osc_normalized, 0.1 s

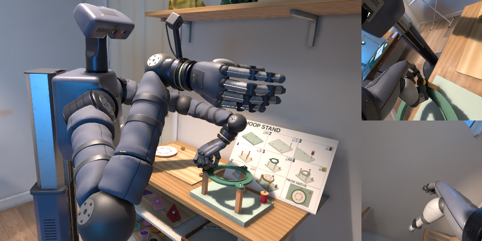R 427 -470 555, 99 -13 0, -13 -99 -7, 96, tips 15 -12 123, 21 106 124, 4 106 125, -13 107 122, -28 104 102. L 448 48 131, 0 0 -100, 100 8 0, 9, tips 18 -30 106, 18 -63 108, 6 -44 63, -10 -42 56, -22 -41 51. Base. Camera 227 -932 600, 11 96 -26, 99 -10 4

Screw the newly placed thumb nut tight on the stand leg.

[0.000, 0.000, 0.000, 0.000, 0.000, 0.000, -1.00, 0.000, 0.000, 0.000, 0.000, 0.000, 0.000, 0.000, 0.000, 0.000, 0.000, 0.000, 0.000, 0.000, 0.000, 0.000, 0.000, 0.000, 0.000, 0.001, 0.000, 0.057, 1.00, 0.000, 0.025, 0.006, -0.006, -0.031, 0.012, 0.000, 0.000, 0.000, 0.000, 0.000, 0.000, 0.000, 0.000, 0.000, 0.000, 0.000, 0.000]
